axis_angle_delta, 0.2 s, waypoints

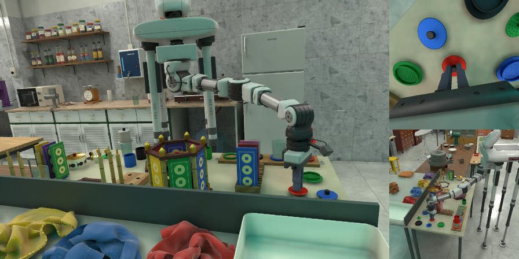R 827 377 29, 0 0 -100, 77 -64 0, 13. Base. Camera 1582 83 416, -97 -2 -24, 0 100 -8

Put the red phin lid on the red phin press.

position: -0.5 0.2 4.1; rotation: 0.30 -0.78 0.55 0.1; gripper: 0.9
base: 0.0 0.0 0.0
